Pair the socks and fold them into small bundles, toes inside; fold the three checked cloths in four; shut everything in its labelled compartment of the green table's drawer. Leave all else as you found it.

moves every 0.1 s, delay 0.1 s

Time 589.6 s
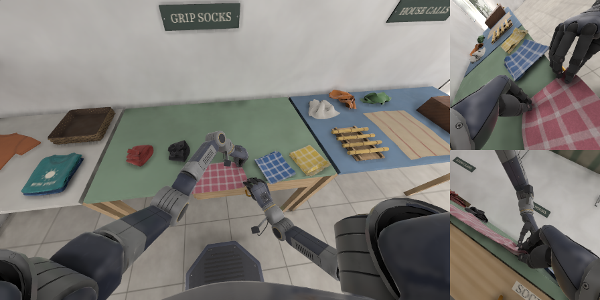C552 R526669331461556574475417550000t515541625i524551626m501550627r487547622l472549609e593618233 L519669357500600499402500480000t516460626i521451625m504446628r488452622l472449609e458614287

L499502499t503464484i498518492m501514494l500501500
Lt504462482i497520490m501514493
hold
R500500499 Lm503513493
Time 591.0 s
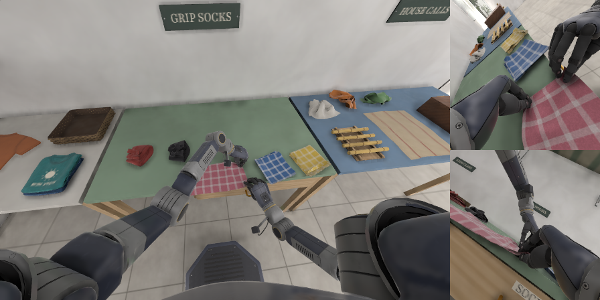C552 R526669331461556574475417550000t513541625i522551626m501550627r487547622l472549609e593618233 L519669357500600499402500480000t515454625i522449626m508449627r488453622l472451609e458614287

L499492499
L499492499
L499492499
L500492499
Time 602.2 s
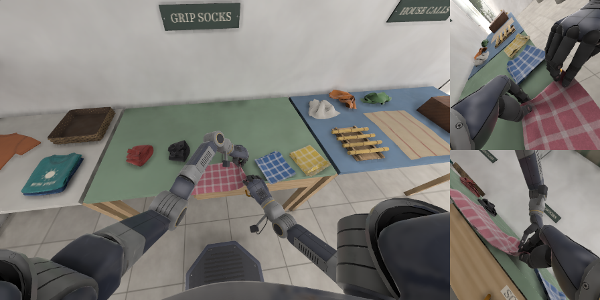C552 R524664330477566571452428551000t513541625i522551626m501550627r487547622l472549609e592616226 L519665355505600501402505480000t515463624i521448626m508449627r488453622l472451610e457617285

R490488498500499485500 L491489498500498497500
R489488498499498485500 L491489498500498498500
R489488498499498485500 L491489498501498498500
R488488498499498485500 L491489498501498498500
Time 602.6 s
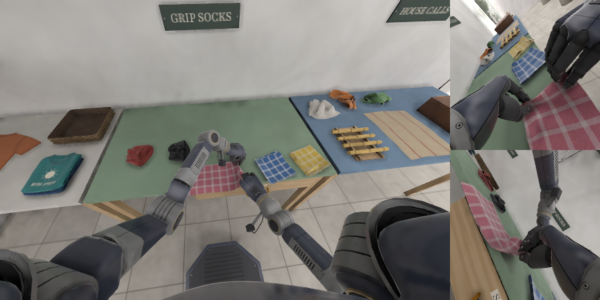C552 R520659330491571570436442551000t513541625i522551626m501550627r487547622l472549609e584618219 L516660355509600502403509477000t515463624i521449626m509449627r488453622l472451610e454619282

R488487498500496486500 L490488498500499498500
R487485497500493487500 L489487498500500498500
R485485497500491488500 L488487498501500498500
R484484497501491488500e490507506 L486486497501500498500
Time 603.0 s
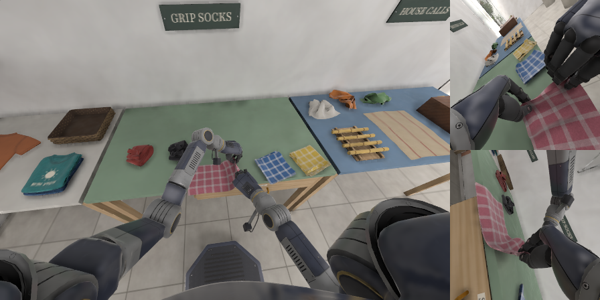C552 R515653329501572570422458545000t513541625i522551626m501550627r487547622l472549609e573621215 L512655355512599503404512475000t515463624i521449626m509449627r488453622l472451610e452621280

R481484496501491488500 L484485497500500498500
R480484496500491488500 L482485497500500497500
R478484496500491488500 L481486497501500497500
R477485496501491488500 L481488496501500498500
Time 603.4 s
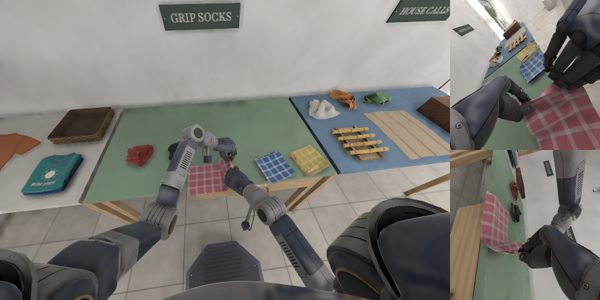C552 R507646328505571571410473533000t513541625i522551626m501550627r487547622l472549609e569624218 L504649354516599504404516475000t515463624i521449626m509449627r488453622l472451610e449622279

R477488496501492488500 L480490496500500498500
R477491495500492488500 L480492496500500498500
R477493495500492488500 L479494497501500497500
R477496496500492487500 L479497497501500496500
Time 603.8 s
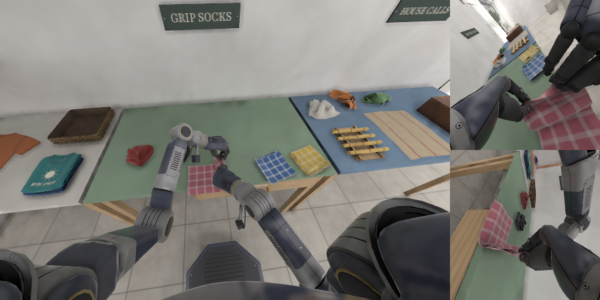C552 R498642327509569572403490521000t513541625i522551626m501550627r487547622l472549609e564629227 L496645352519598505405520475000t515463624i521449626m509449627r488453622l472451610e446624277

R476500496500493486500 L479500496501500494500
R475503495499494486500 L478502496502500492500
R474506495499494486500 L477505496502500492500
R473508495499494486500 L476507496502500492500
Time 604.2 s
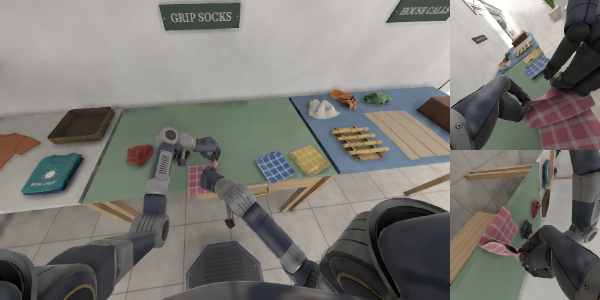C552 R487642325516567573401511511000t513541625i522551626m501550627r487547622l472549609e559633239 L487645351529595507408530476000t515463624i521449626m509449627r488453622l472451610e443626273

R473509495499495487500 L476509495502500492500
R473510495500495487500 L476510496503500492500
R477510495500496489500 L479509496502501493500
R482509496499497492500 L484507497501501495500
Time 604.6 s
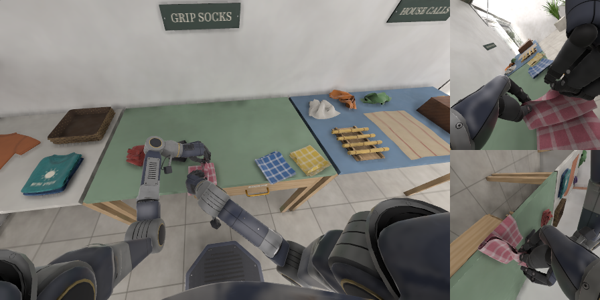C552 R476646324524563574405532504000t513541625i522551626m501550627r487547622l472549609e550634252 L477649350540591511412542477000t515463624i521449626m509449627r488453622l472451610e441628268

R489506497499498495500 L491505498501500497500
hold
hold
hold
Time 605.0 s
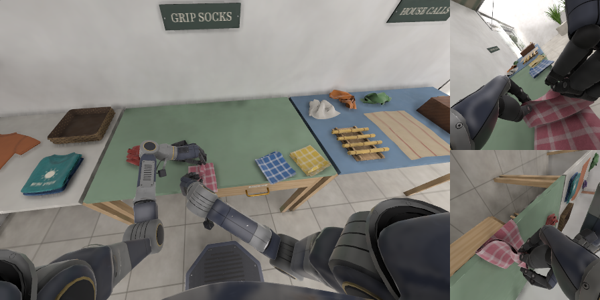C552 R472649323526562574407538501000t513541625i522551626m501550627r487547622l472549609e546634257 L473651350544589511414545478000t515463624i521449626m509449627r488453622l472451610e440628268

hold
L501499500
R501499499 L502499500
hold
hold
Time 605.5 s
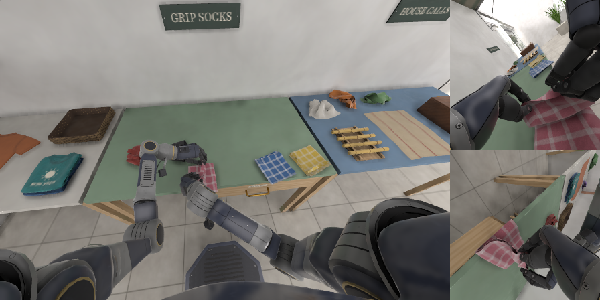C552 R472648323526562574407537501000t513541625i522551626m501550627r487547622l472549609e546634256 L474651350544589511414545478000t515463624i521449626m509449627r488453622l472451610e440628268

R501500498
hold
R500500499 L500500499
R497503499500499498500 L498502499500500499500
R495506498500499497500 L496505499501500497500
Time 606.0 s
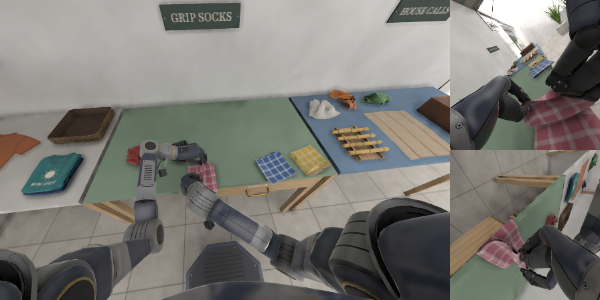C552 R472649323526562574407537501000t513541625i522551626m501550627r487547622l472549609e546634256 L474651350544589511414545478000t515463624i521449626m509449627r488453622l472451610e440628268

R493508498500500496500 L493507498501501496500
R491510498500500494500 L491509497501501496500
R490511498501500494500 L490510498501500495500
R489512498501499494500 L490511498501500495500
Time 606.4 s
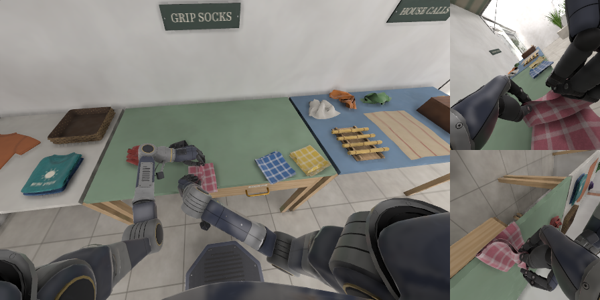C552 R469652323530561574410544501000t513541625i522551626m501550627r487547622l472549609e543633259 L471654349549587512416550479000t515463624i521449626m509449627r488453622l472451610e439628268

R490512498500499494500 L491511497502501495500
R490512498500500494500 L491510497502501496500
R490512498500500494500 L491510498501501496500
R490512498500499494500 L491510498501501495500
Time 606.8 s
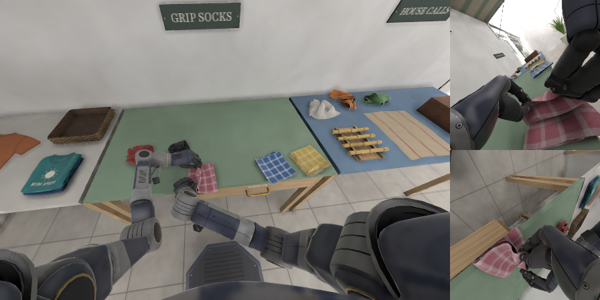C552 R465658322535557574415552500000t513541625i522551626m501550627r487547622l472549609e538632263 L467659348555582513420557481000t515463624i521449626m509449627r488453622l472451610e438627268

R490511498500499494500 L491510497501501495500
R491510498500500495500 L492509497501501496500
R493508498500500496500 L494507498501500497500
R496506499 L496505498501500498500
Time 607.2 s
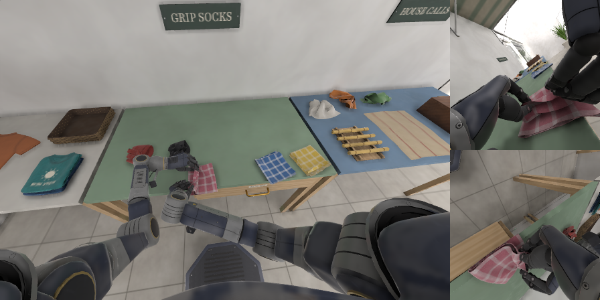C552 R460663322540554575420560500000t513541625i522551626m501550627r487547622l472549609e532630266 L463663348561578513424563483000t515463624i521449626m509449627r488453622l472451610e436626270

R499502499500500499500
hold
hold
R504495500500500502500 L504496500499500502500
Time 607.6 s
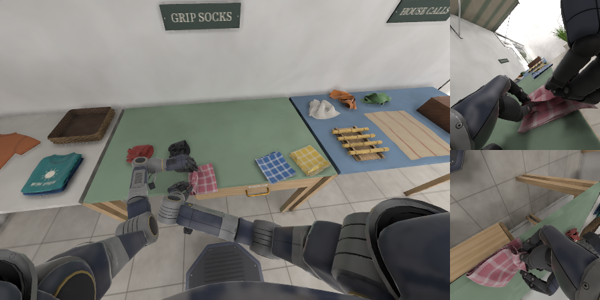C552 R459664322541552575421562500000t513541625i522551626m501550627r487547622l472549609e531629267 L462664348563577514425564483000t515463624i521449626m509449627r488453622l472451610e435626271

R508489501500500505500 L507491500499500504500
R512484501500500507500 L512486500499500506500
R516480501500501509500 L515483501499500507500
R518479501500502510500 L517482502498499507500
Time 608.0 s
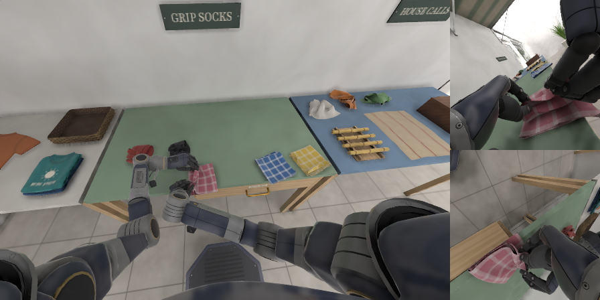C552 R462661322538555574417556500000t513541625i522551626m501550627r487547622l472549609e535631265 L464661348558580513422560482000t515463624i521449626m509449627r488453622l472451610e437627269

R519480502500501510500 L518483501498499507500
R520482502500501509500 L518484501498499507500
R521483502500502510500 L519485502499499508500
R522484502501503511500 L520486502499500508500
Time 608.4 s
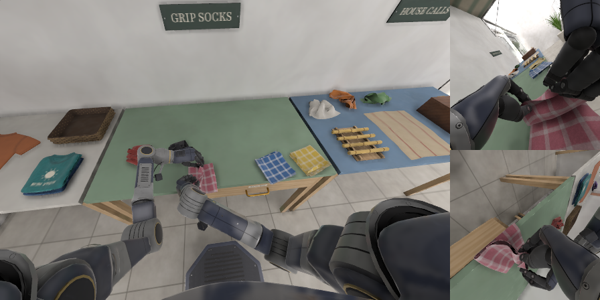C552 R469652323530561574410543501000t513541625i522551626m501550627r487547622l472549609e543633259 L471654349549586511416550480000t515463624i521449626m509449627r488453622l472451610e439628268

R524485503501504512500 L521486502498500508500
R525486503501505513500 L523486503498500508500
R526487502501505513500 L524487503498500508500
R527489502501505513500 L524489503498500508500
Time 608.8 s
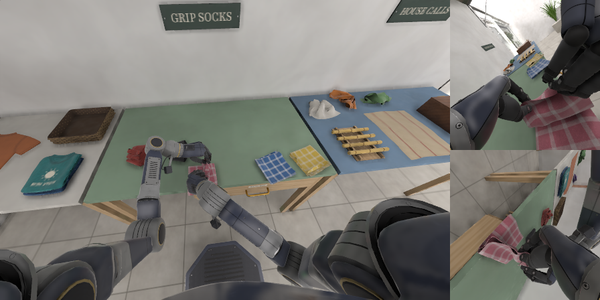C552 R479646324522565573404526507000t513541625i522551626m501550627r487547622l472549609e551634250 L480649350538592509410539479000t515463624i521449626m509449627r488453622l472451610e441627270

R526491503501505513500 L523491502499500507500
R525493503501506512500 L522493502499500507500
R524496502500506512500 L522496502498500507500
R523499502500507512500 L520498503499500505500
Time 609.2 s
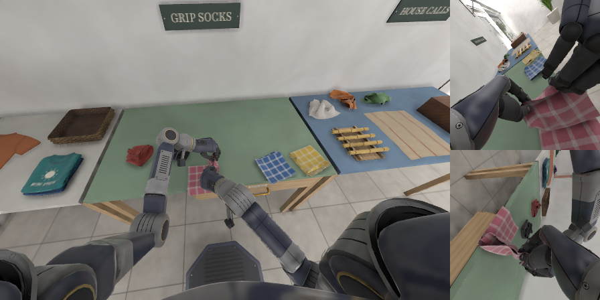C552 R490642326515568572401506515000t513541625i522551626m501550627r487547622l472549609e559633238 L489645351527596506406527478000t515463624i521449626m509449627r488453622l472451610e444625274

R522501503500509512500 L519501502500500504500
R520503502499509512500 L518502502500500503500
R519504501499509512500 L517503501499500503500
R519506502499509512500 L517505501499500503500
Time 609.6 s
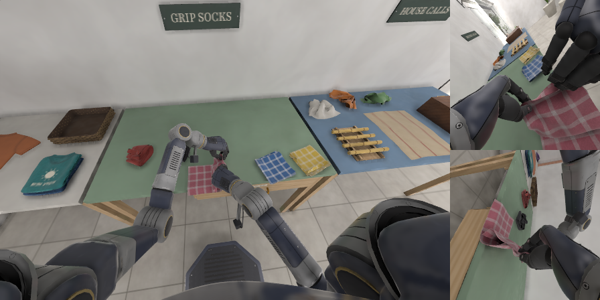C552 R499642327511571570404488527000t513541625i522551626m501550627r487547622l472549609e563629227 L498645353520598505405520477000t515463624i521449626m509449627r488453622l472451610e446623277

R517508502499508511500 L515506502500500503500
R513508501500506509500 L512506501500500502500
R510506500500505507500 L508505500
R505503499 L504502500
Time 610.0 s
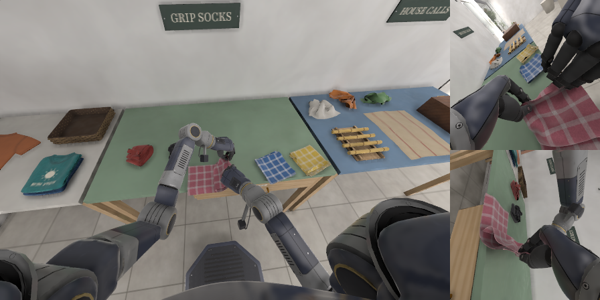C552 R506646328507573568411473538000t513541625i522551626m501550627r487547622l472549609e566626219 L504648354515599503404516477000t515463624i521449626m509449627r488453622l472451610e448622279

L501500499
L499499499500500501500
hold
hold
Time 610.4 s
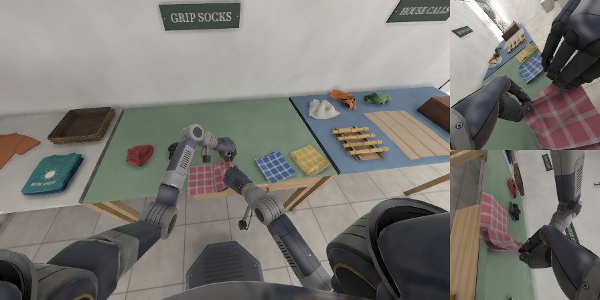C552 R508646328506573568413470540000t513541625i522551626m501550627r487547622l472549609e566625218 L505649354515599503404515477000t515463624i521449626m509449627r488453622l472451610e449622279

hold
hold
hold
L499499499
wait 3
R502502499500501502500 L502502499
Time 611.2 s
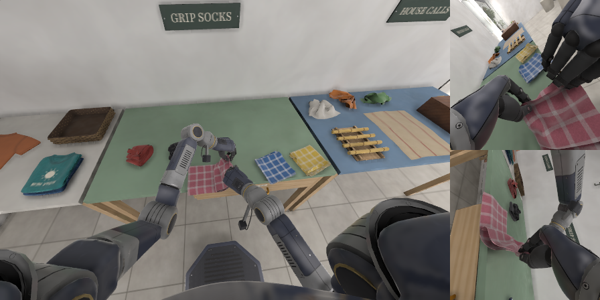C552 R508646328506573568413470540000t513541625i522551626m501550627r487547622l472549609e566625218 L505649354514599503404515477000t515463624i521449626m509449627r488453622l472451610e449622279

R506505499500503504500 L505505500
R510508500501505506500 L509507500500500501500
R513510501501505508500 L512508501500500502500
R514511501501506509500 L513509501500500502500
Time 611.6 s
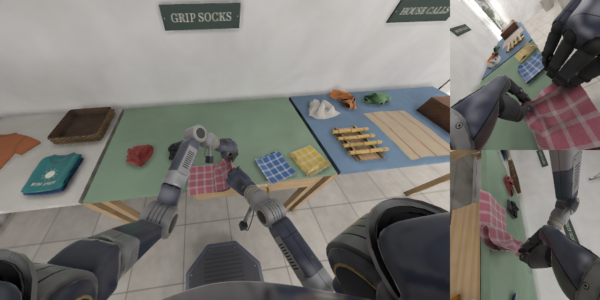C552 R511649329504573568418464544000t513541625i522551626m501550627r487547622l472549609e567624216 L508651354514599503404514477000t515463624i521449626m509449627r488453622l472451610e450622279

R515511500501506509500 L513510501
R516511500502506508500 L513510501500500502500
R515511501502506508500 L513509501
R515511501501504505500 L512509501500500501500
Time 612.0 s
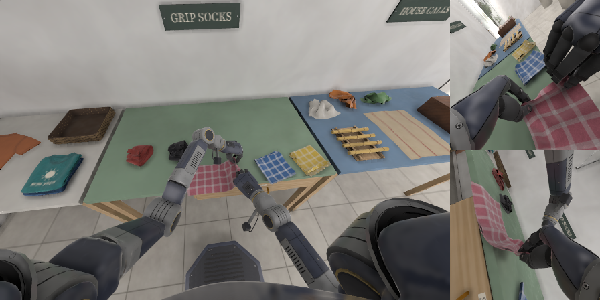C552 R517654329501572569427453550000t513541625i522551626m501550627r487547622l472549609e572621213 L514656355510599502403511477000t515463624i521449626m509449627r488453622l472451610e452620281

R514510501500502502500 L512509501
R515510501 L513509501
R515510500 L514509501
R515509500 L513509501
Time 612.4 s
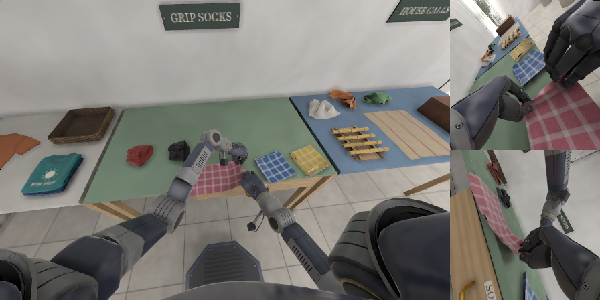C552 R524659330500572569431450552000t513541625i522551626m501550627r487547622l472549609e578619215 L519661355510599502403510477000t515463624i521449626m509449627r488453622l472451610e455619283

R514508501 L512508501
R511507501 L509506501
R508505500 L506504501
L503502500
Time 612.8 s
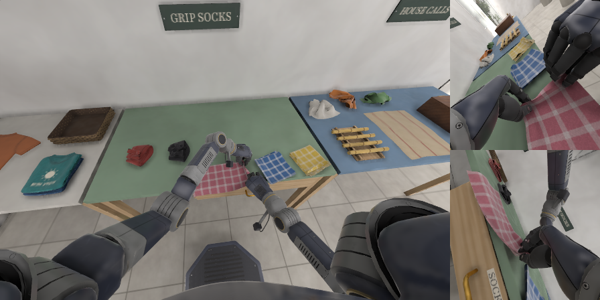C552 R530663331500572569431450552000t513541625i522551626m501550627r487547622l472549609e585617218 L524664356510599502403510477000t515463624i521449626m509449627r488453622l472451610e458617284

R501500498
hold
hold
R499499499
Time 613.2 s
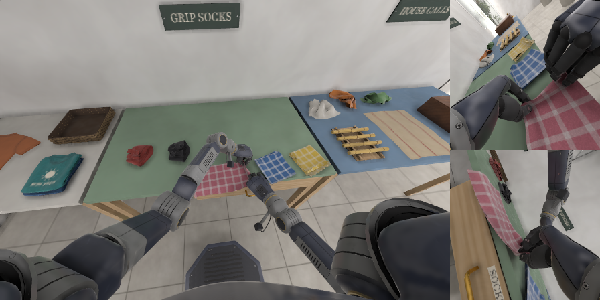C552 R531663331500572569431450552000t513541625i522551626m501550627r487547622l472549609e586616218 L525665356510599502403510477000t515463624i521449626m509449627r488453622l472451610e458617284

hold
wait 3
R501498499 L501498500
R502498500 L504497501
R503497501 L508496502500501500500
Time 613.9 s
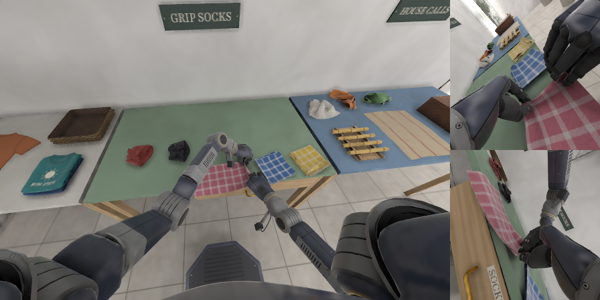C552 R531663331500572570431450552000t513541625i522551626m501550627r487547622l472549609e586616218 L526664356510599502403510477000t515463624i521449626m509449627r488453622l472451610e459616285

R504497501 L510496502500502500500
R505497502 L511496502500502500500
R505496502 L510495503500502500500
R504496502 L510495503500502500500
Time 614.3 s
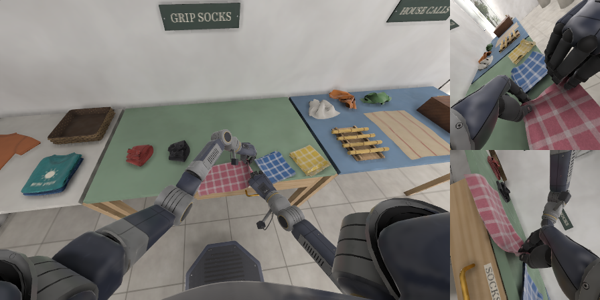C552 R533662332500572569431450552000t513541625i522551626m501550627r487547622l472549609e588615219 L530663358510600502403510479000t515463624i521449626m509449627r488453622l472451610e461613287

R504496502 L511496502
R505497502 L511496502501502500500
R505497502 L509496502
R503497501 L508496502500501499500
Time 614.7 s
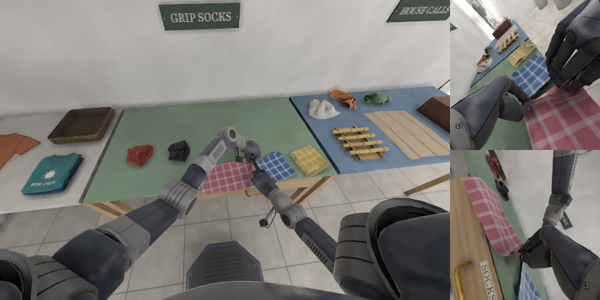C552 R535660334500572569431450552000t513541625i522551626m501550627r487547622l472549609e591614221 L535661359510600502402510482000t515463624i521449626m509449627r488453622l472451610e465609291

R502497500 L506497501500501499500
hold
hold
hold
hold
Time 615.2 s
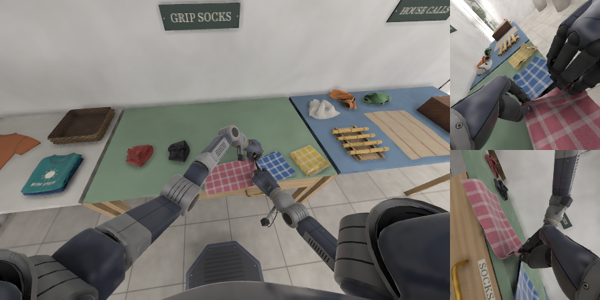C552 R536660334500572569431450552000t513541625i522551626m501550627r487547622l472549609e592614221 L537661360510599502402511483000t515463624i521449626m509449627r488453622l472451610e467606292

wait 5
Re504498504
hold
R499498500 L498498500
R497493501500498498500 L494494501
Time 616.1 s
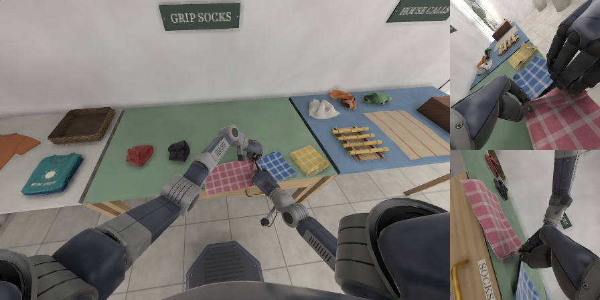C552 R536660334500572569431450552000t513541625i522551626m501550627r487547622l472549609e593613222 L537661360510599502402511483000t515463624i521449626m509449627r488453622l472451610e467606292

R494487502500496496500 L490488502
R491481503500495494500 L486484503500500499500
R489477504500494493500e492507503 L483481503
R489475505500494492500e491509505 L481480504500500499500
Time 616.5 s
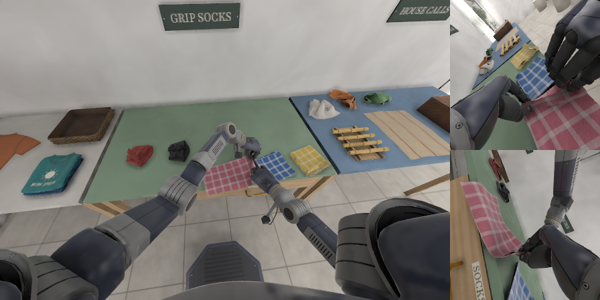C552 R534655336500572569425454548000t513541625i522551626m501550627r487547622l472549609e592614223 L534657361511599502402511483000t515463624i521449626m509449627r488453622l472451610e464607292

R488475504500493492500e492510509 L481480504
R487476504499493492500e492511512 L482480504500500499500
R486476504499493493500e491512516 L482479503
R486476504500494493500e489513518 L481479503500500499500
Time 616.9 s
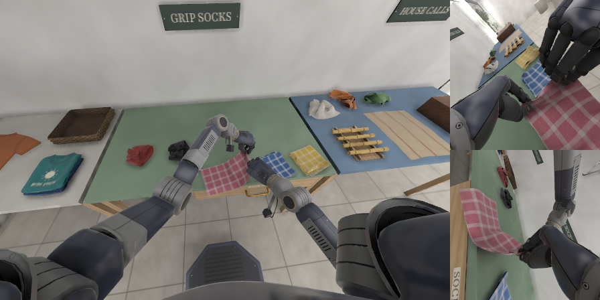C552 R529645338502573569416464540000t513541625i522551626m501550627r487547622l472549609e589618226 L526648364512599502402513483000t515463624i521449626m509449627r488453622l472451610e460608293

R485477503500494493500 L481480503
R485478502 L482480503
R484478502 L481480504
R483478502500500499500 L482480503
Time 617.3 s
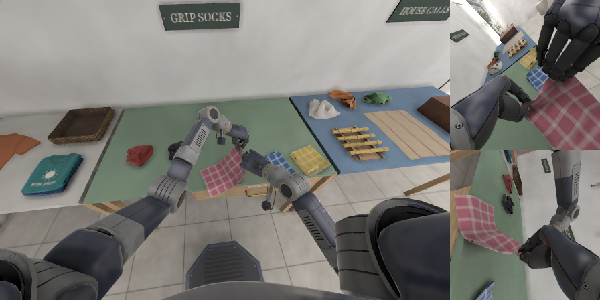C552 R523635340503573569410472534000t513541625i522551626m501550627r487547622l472549609e583624234 L518639365513599502402514483000t515463624i521449626m509449627r488453622l472451610e457608294

R482479502 L481481503
R481480503 L481481504
R481479502 L481481504
R480479501 L482480503
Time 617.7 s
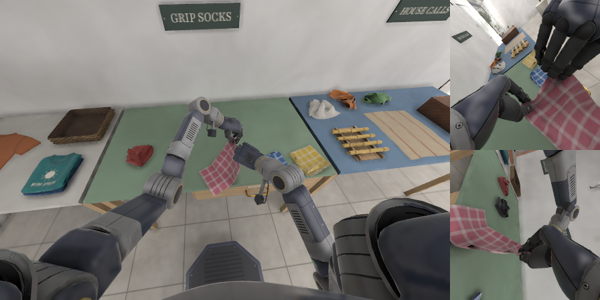C552 R516626342503573568410473534000t513541625i522551626m501550627r487547622l472549609e569631240 L510631367514599502402514483000t515463624i521449626m509449627r488453622l472451610e453606296

R480480501 L482481502
R480480501 L481482502
R479481500 L481481502
R478481499 L482481501
